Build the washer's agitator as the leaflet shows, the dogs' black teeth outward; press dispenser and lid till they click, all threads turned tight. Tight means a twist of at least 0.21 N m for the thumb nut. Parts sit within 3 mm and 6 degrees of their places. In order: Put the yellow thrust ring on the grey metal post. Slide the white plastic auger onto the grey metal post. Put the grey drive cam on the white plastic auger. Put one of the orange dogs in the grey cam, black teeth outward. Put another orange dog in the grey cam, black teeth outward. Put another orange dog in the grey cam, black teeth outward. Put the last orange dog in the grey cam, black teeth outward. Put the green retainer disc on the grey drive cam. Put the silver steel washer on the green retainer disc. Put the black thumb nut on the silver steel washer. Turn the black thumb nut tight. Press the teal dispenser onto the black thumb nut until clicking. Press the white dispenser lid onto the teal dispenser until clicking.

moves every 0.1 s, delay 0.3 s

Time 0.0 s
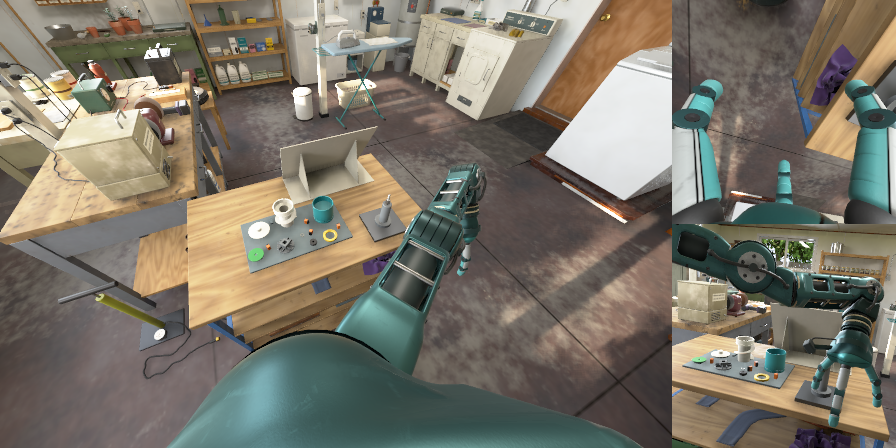C551 R586651347500600500474500597148t500416653i573542653m427542653e543585311

hold
R500498500
R500492500e500492500
R500485500e500484500
R500477500e500481500
R499474499e500480500
R499474500e500478500
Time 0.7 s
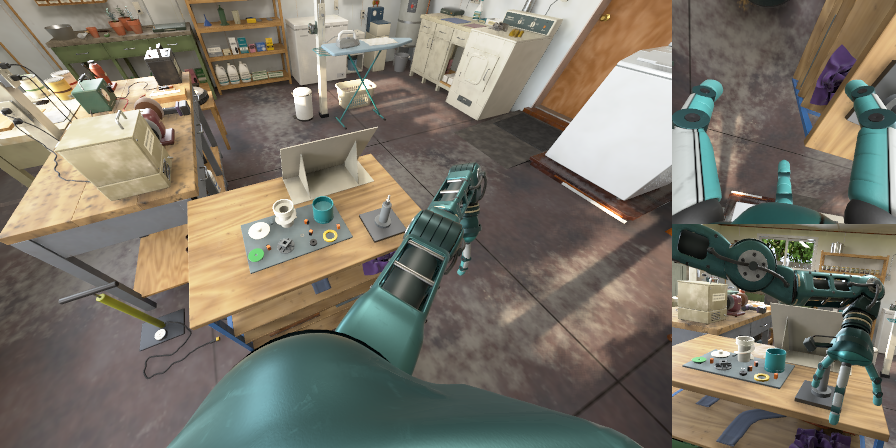C551 R586650347500600500475500597148t500416653i573542653m427542653e543586311

R500475500e500476500
R500476500e500476500
R500476499e500476500
R499477499e500476500
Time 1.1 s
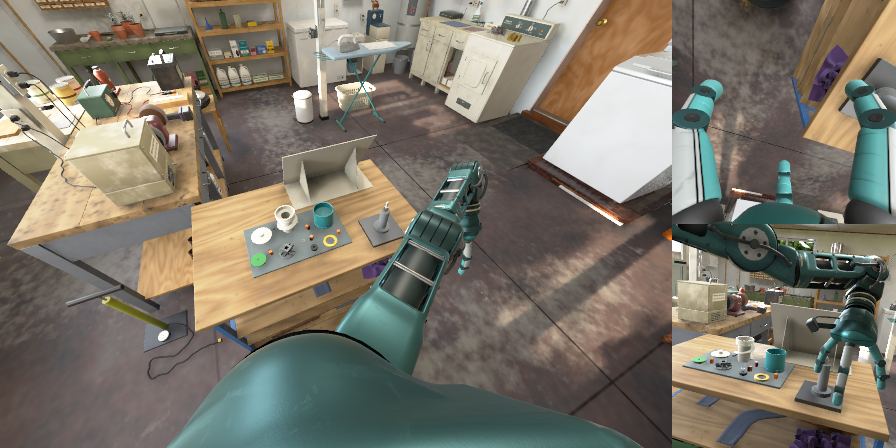C551 R586649347500600500475500597148t500416653i573542653m427542653e543587311

R499476500e500475500
R499476500e500476500
R500478500e500478500
R500485500e500478500
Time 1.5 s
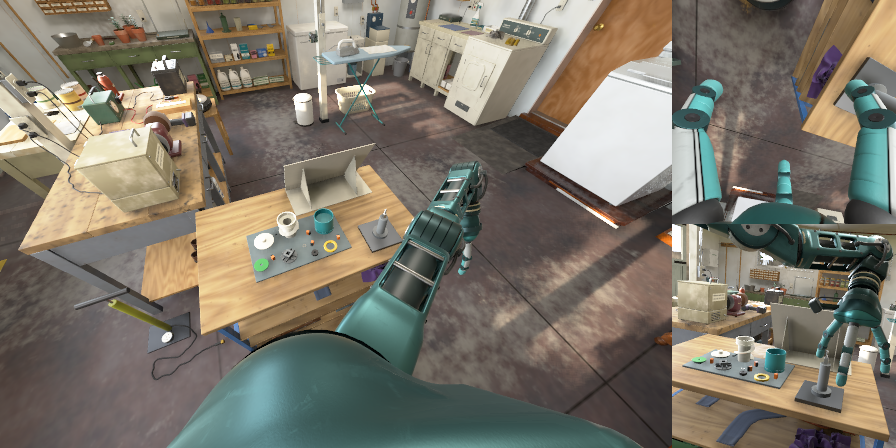C551 R586649347500600500475500597148t500416653i573542653m427542653e543587311

R500493500e500487500
R500498500e500495500
hold
hold
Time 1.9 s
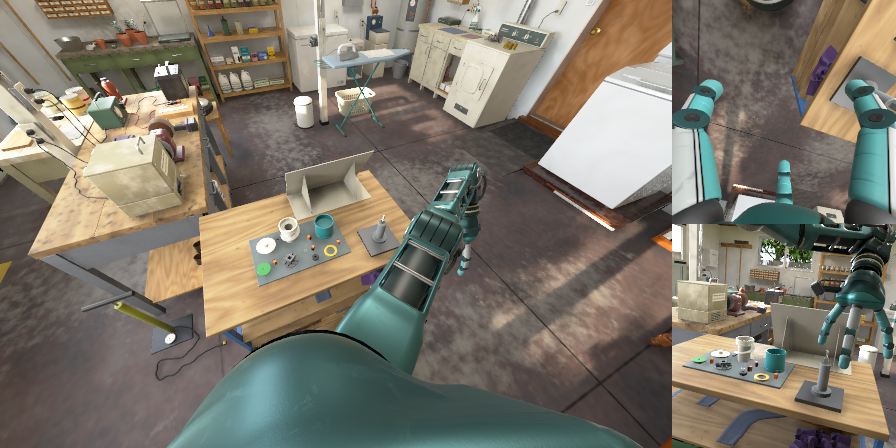C551 R586650347500600500474500597148t500416653i573542653m427542653e543586311

R500499501
R497499505501496500500
R491499514502490501500
R484500524502482501500
R476499535503474501500
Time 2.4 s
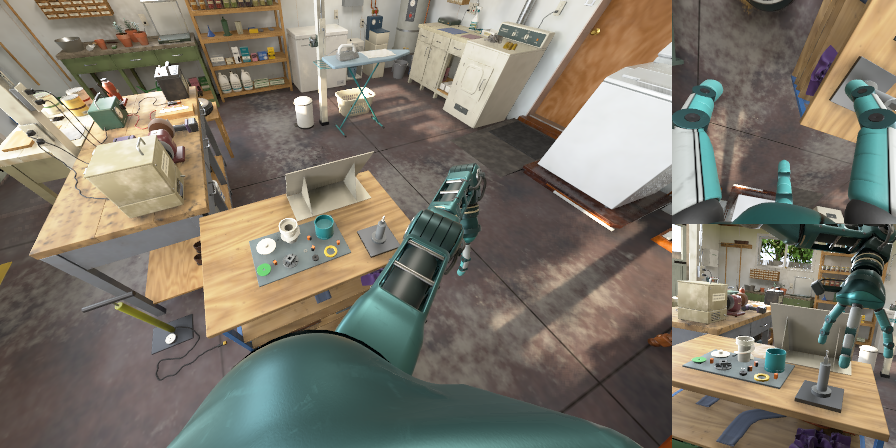C551 R586651347500600500474500597148t500416653i573542653m427542653e543585311

R468498544503466501500
R459497550503459501500
R451494554502453499500
R444494556501447497500
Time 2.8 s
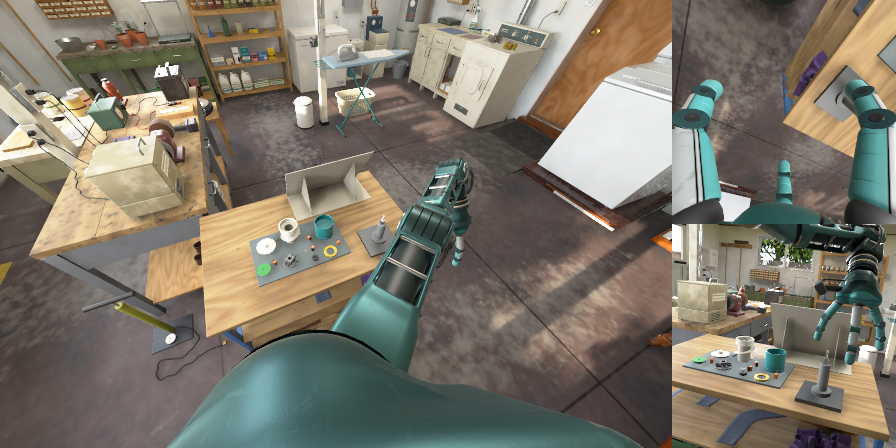C551 R580650356498600503453497588148t500416653i573542653m427542653e538585314

R437491558500443495500
R432489557498440492500
R427485556497438488500
R424482554497438484500
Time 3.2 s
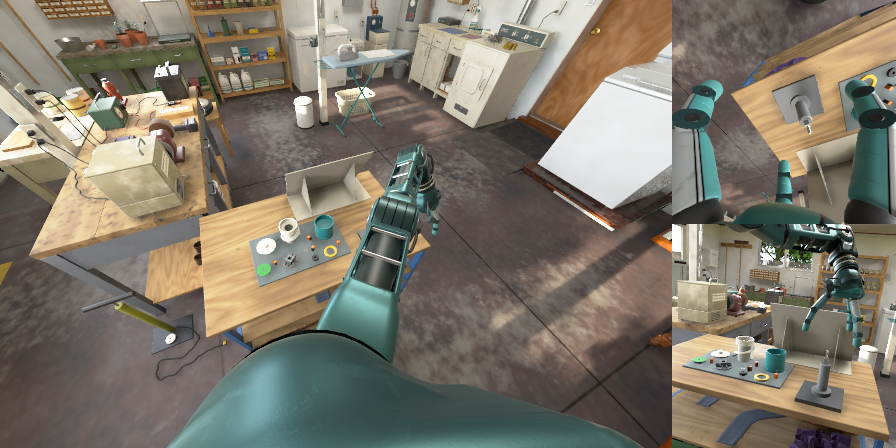C551 R561649377496600503409496541148t500416653i573542653m427542653e524585321

R421479551498440480500
R420476548500444477500
R419473543501448476500
R421471538503453476500
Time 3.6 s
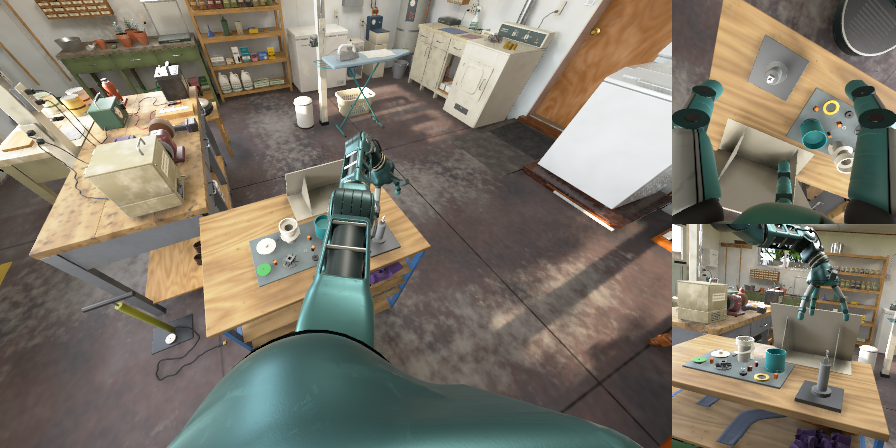C551 R533643400511599500410510457148t500416653i573542653m427542653e503583326

R424470532504458476500
R431472525506464478500
R439474519506471482500
R451480513505478486500
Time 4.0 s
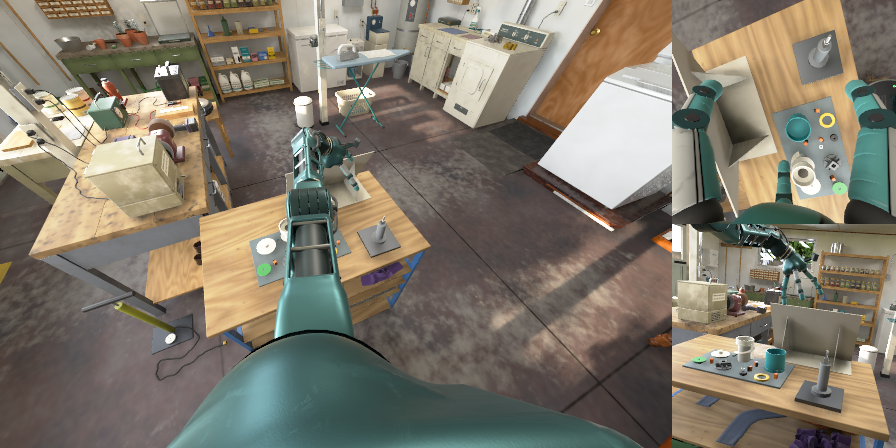C551 R501632418538591518470531410148t500416653i573542653m427542653e483583326

R465484509504485490500
R481492505503491494500
hold
R499500501
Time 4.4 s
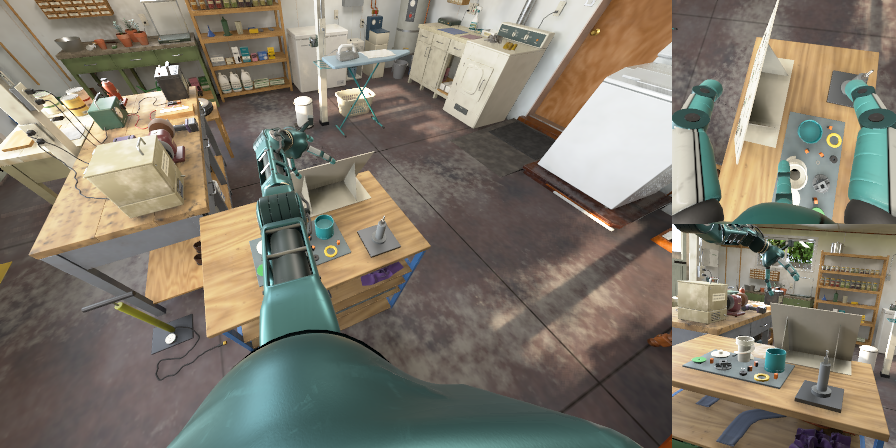C551 R476621427548577543519538410148t500416653i573542653m427542653e471584323

hold
hold
B501500500
B509500500
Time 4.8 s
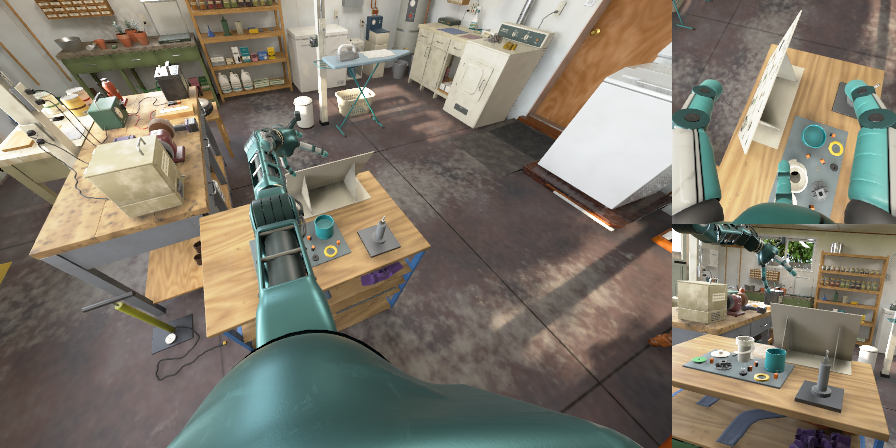C551 R471619429548573549529539413148t500416653i573542653m427542653e469584322

B523500500
B538500500
B550500500
B559500500
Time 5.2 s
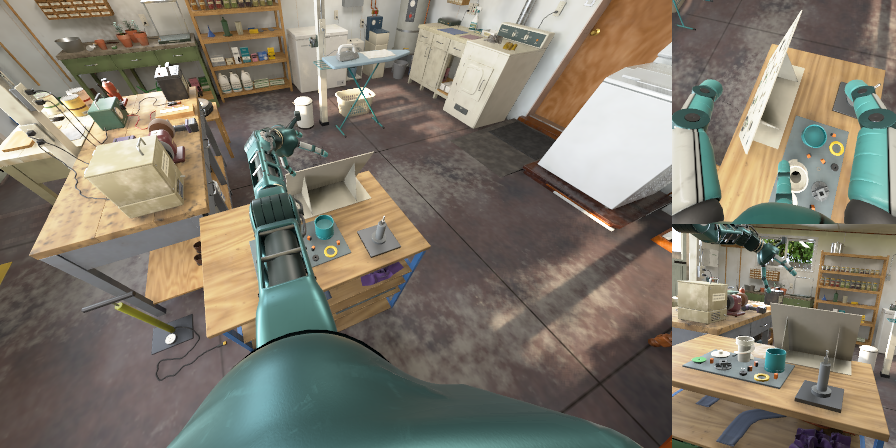C551 R471618429548573549529540413148t500416653i573542653m427542653e469584323

B563500500
B560500500
B553500500
B543500500
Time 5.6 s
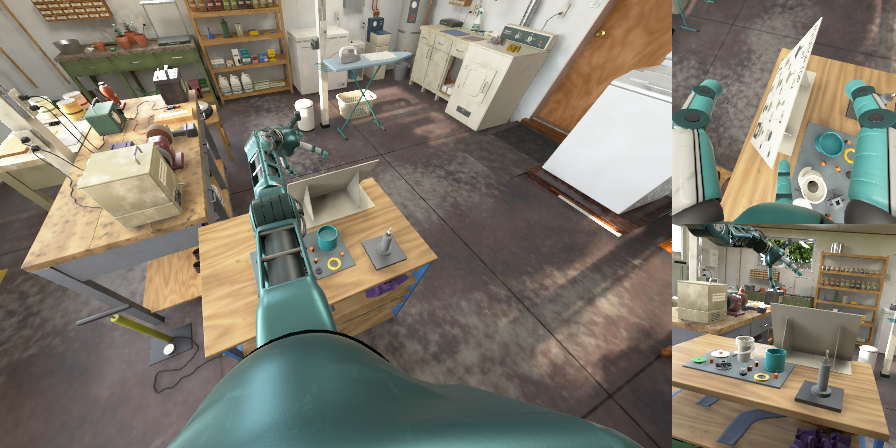C551 R471619429548573549529540413148t500416653i573542653m427542653e469584323

B530500500
B514500500
hold
hold
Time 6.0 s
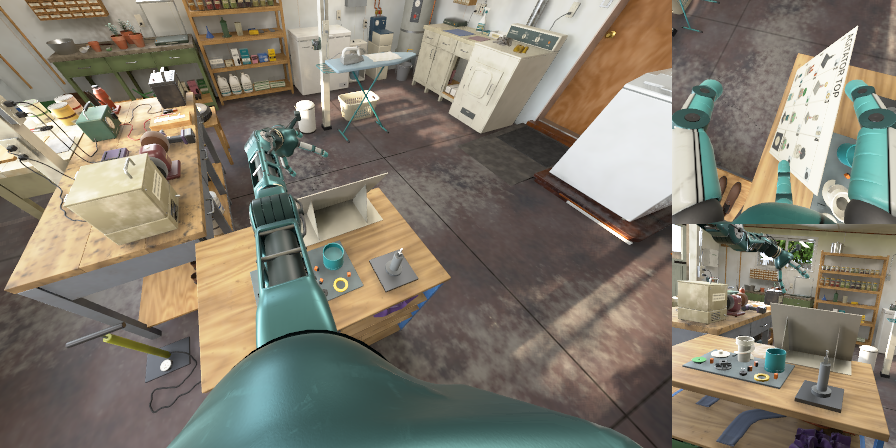C551 R471619428548573548528539412148t500416653i573542653m427542653e469584321

hold
hold
hold
hold
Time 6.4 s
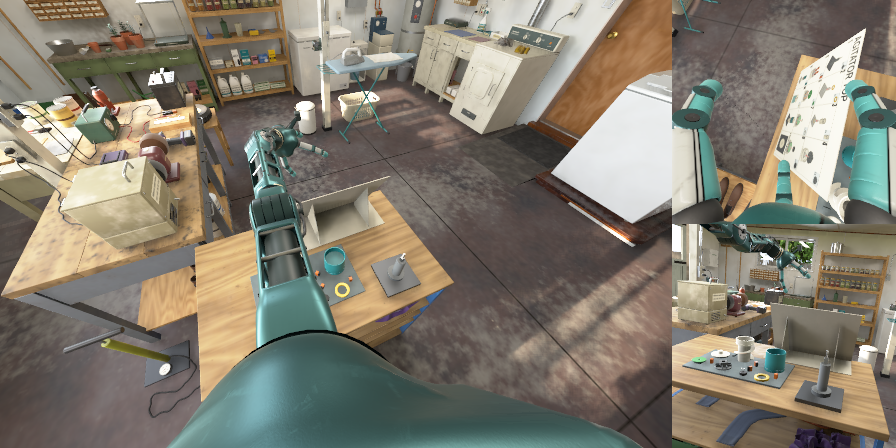C551 R471619429548573548528539413148t500416653i573542653m427542653e469584322

hold
hold
hold
R505491500503502503500t500505500i496498500m504498500
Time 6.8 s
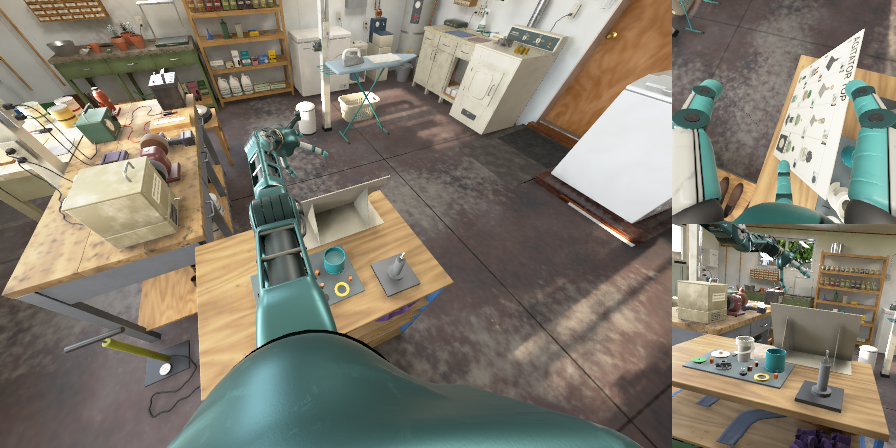C551 R471619429548573548528539413148t500416653i573542653m427542653e469584322

R510483503506504506500t500511500i491495500m509495500
R520474501510507511500t500511500i490494500m510494500
R529469495512510516500t500509500i491495500m509495500
R537475483512511519500t500506500i491495500m509495500
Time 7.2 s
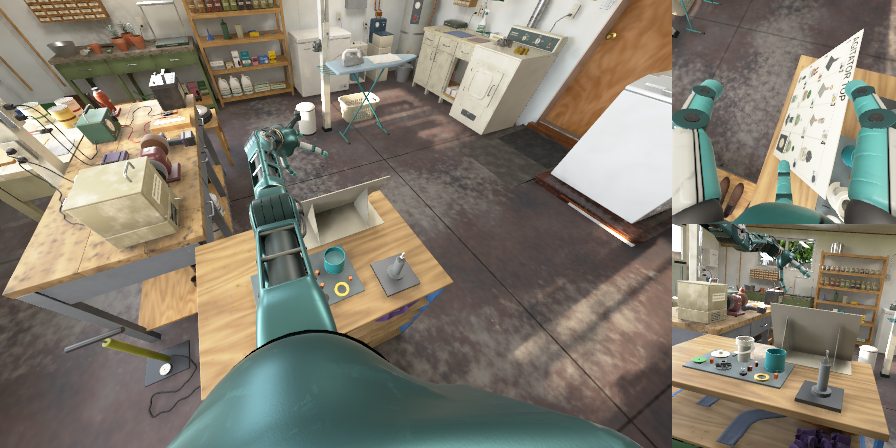C551 R471617429548573549527541413148t500417653i572541653m428542653e469585323

R539486472510510519500t500505500i491495500m509495500
R538506461505509518500t500505500i491495500m509495500
R535523455501508517500t500507500i491495500m509495500
R529538453497507514500t500508500i490495500m510494500
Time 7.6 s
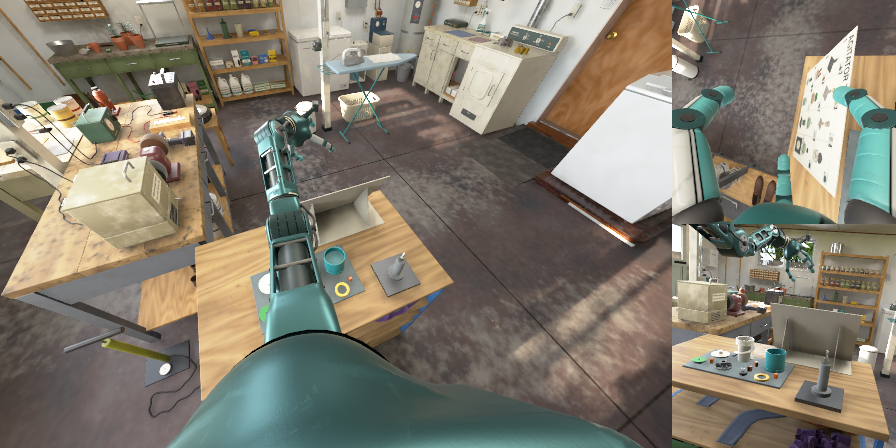C551 R482607426539574555507557418122t500430653i560534653m440535653e476597320

R524544453494505511500t500508500i490494500m510494500
R518548454491503510500t500508500i490494500m510494500
R515550454490503509500t500508500i491495500m509495500
R512551453489503508500t500508500i496497500m504497500
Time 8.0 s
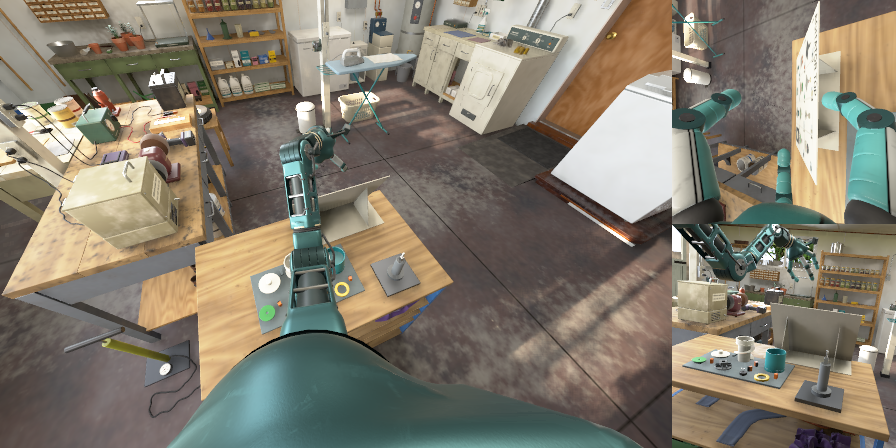C551 R495614409526579555484560421100t500438653i549528653m451528653e485616310

R510550453488502507500t500508500i497498500m503498500
R508549453487502506500t500506500
R506549453487502506500t500506499i489494498m511494498
R505548452486502506500t500502500i499499500m501499500
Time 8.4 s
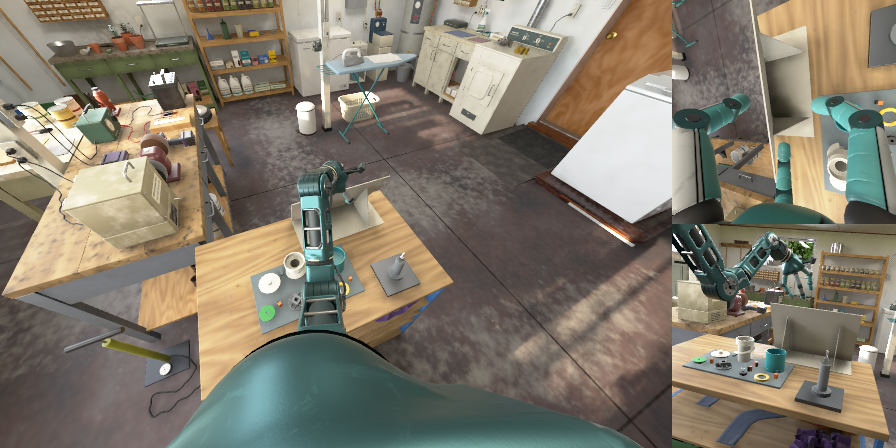C551 R501634390517588544473547416077t500448653i538522653m462522653e491630297

R504546451486501506500t500503499i498499499m502499499
R502543451486501505500t500503500i504502500m496503500
R501541451486501505500
R500535457487501505500
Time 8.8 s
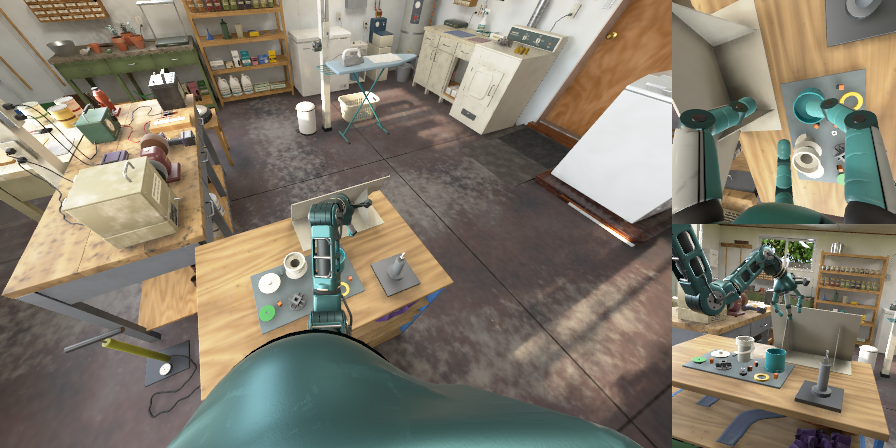C551 R504654370510596527468529410063t500455652i532519652m468519652e494639282

R500528464490501504500
R499519474492501502500
R499513482494501502500
R499507491
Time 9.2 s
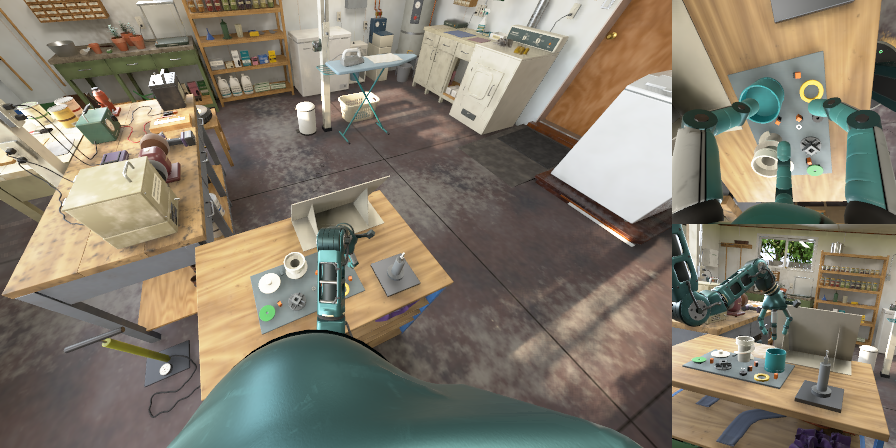C551 R504671350503600509465509407067t500458652i536521652m464521652e495645269

R500503496
hold
R500500500
hold
